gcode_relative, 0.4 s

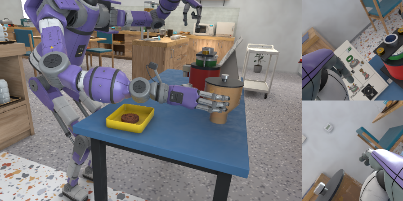R 747 -198 854, 56 82 -7, 83 -56 0, 96, tips 15 -37 106, 21 129 107, 4 130 108, -12 130 105. L 542 276 1062, 0 0 -100, -99 15 0, 28, tips 15 -17 124, 15 -77 125, 6 -44 74, -10 -40 66. Base. Camera 844 -873 1057, -38 86 -34, 91 42 4

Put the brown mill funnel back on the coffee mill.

T1 G91 G1 X20.8 Y32.3 Z-1.6
T2 G91 G1 X0.0 Y0.0 Z0.0 A0.0 B0.0 C0.0 S28.2
